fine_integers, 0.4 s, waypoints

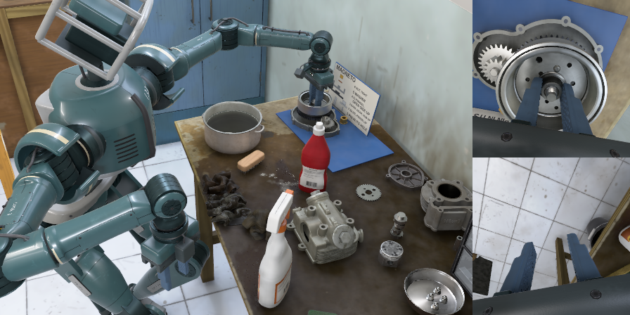R 389 -315 178, 1 0 -100, 25 97 0, 40. L 426 580 74, 0 0 -100, -74 67 0, 24. Base. Camera 762 -902 1001, -30 73 -61, 92 38 0
38859,-31488,17764,4006,31046,-9,3971,42625,58005,7402,12678,-28729,64,2379,0,0,0

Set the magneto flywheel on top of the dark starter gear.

38830,-31521,17776,4018,31105,23,3971,42620,58024,7809,12623,-28709,223,8,45,-64,-6
